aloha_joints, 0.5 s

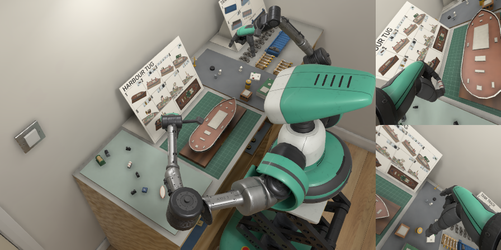R joints 65 72 -11 117 77 -101 30, 468 -346 259, 1 1 -100, 100 -1 1, 72, tips 15 -12 123, 15 105 124, 6 44 74, -9 40 66, -21 39 60. L joints 121 57 -105 113 98 -51 4, 517 112 107, -1 0 -100, -63 78 0, 11, tips 15 -28 124, 15 -63 125, 7 -45 62, -10 -42 56, -22 -42 51. Torso joints 172. Base. Camera 26 771 1155, 35 -53 -77, -84 -55 0
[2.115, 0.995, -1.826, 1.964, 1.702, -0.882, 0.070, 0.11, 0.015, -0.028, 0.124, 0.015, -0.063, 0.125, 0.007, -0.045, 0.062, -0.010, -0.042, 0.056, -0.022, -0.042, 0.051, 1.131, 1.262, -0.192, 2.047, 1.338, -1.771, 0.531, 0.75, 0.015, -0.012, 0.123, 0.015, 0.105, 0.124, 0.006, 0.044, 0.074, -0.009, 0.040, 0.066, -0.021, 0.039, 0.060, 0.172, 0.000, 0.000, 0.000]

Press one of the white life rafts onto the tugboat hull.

[1.988, 0.645, -1.695, 1.824, 1.949, -0.913, -0.371, 0.00, 0.018, -0.053, 0.116, 0.019, -0.040, 0.116, 0.007, -0.044, 0.063, -0.011, -0.043, 0.056, -0.022, -0.041, 0.051, 1.131, 1.262, -0.191, 2.048, 1.339, -1.771, 0.532, 0.75, 0.015, -0.012, 0.123, 0.015, 0.106, 0.124, 0.006, 0.044, 0.075, -0.010, 0.040, 0.067, -0.021, 0.039, 0.060, 0.172, 0.000, 0.000, 0.000]
